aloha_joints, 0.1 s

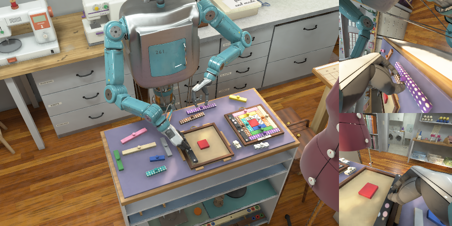R joints 31 16 -29 89 33 -57 40, 556 -68 62, 0 56 -83, 100 -1 0, 4, tips 15 32 125, 16 58 126, 7 45 65. L joints 7 48 -42 135 38 -50 -50, 318 109 49, 54 -6 -84, 11 99 0, 21, tips 15 -22 125, 15 -72 125, 6 -44 75. Torso joints 370. Base. Camera 1480 -440 1293, -67 21 -71, 34 94 -3
[0.114, 0.840, -0.731, 2.363, 0.661, -0.881, -0.869, 0.22, 0.015, -0.022, 0.125, 0.015, -0.072, 0.125, 0.006, -0.044, 0.075, 0.542, 0.271, -0.500, 1.559, 0.575, -1.000, 0.690, 0.04, 0.015, 0.032, 0.125, 0.016, 0.058, 0.126, 0.007, 0.045, 0.065, 0.370, 0.000, 0.000, 0.000]

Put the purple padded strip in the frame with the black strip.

[0.104, 0.841, -0.744, 2.336, 0.655, -0.843, -0.896, 0.14, 0.015, -0.028, 0.125, 0.015, -0.068, 0.125, 0.006, -0.043, 0.075, 0.532, 0.261, -0.498, 1.553, 0.545, -0.996, 0.714, 0.00, 0.016, 0.040, 0.123, 0.017, 0.049, 0.124, 0.007, 0.044, 0.065, 0.370, 0.000, 0.000, 0.000]
